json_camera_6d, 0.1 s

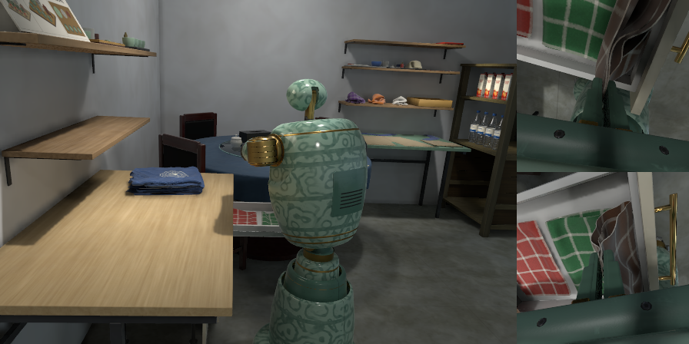R 176 98 2082, -23 94 24, 97 21 9, 4. L 184 165 1896, -23 94 26, 97 21 11, 4. Base. Camera 1397, 5 -96 -26
{"right": {"position": [0.176, 0.098, 2.082], "rotation": [-0.033, -0.258, 0.965, 0.974, 0.210, 0.090], "gripper": 0.004}, "left": {"position": [0.184, 0.165, 1.896], "rotation": [-0.046, -0.274, 0.961, 0.973, 0.207, 0.106], "gripper": 0.004}, "base": [0.000, 0.000, 0.000]}

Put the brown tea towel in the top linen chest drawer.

{"right": {"position": [0.164, 0.106, 2.085], "rotation": [-0.033, -0.264, 0.964, 0.975, 0.204, 0.089], "gripper": 0.003}, "left": {"position": [0.172, 0.172, 1.899], "rotation": [-0.046, -0.273, 0.961, 0.975, 0.196, 0.102], "gripper": 0.001}, "base": [0.000, 0.000, 0.000]}
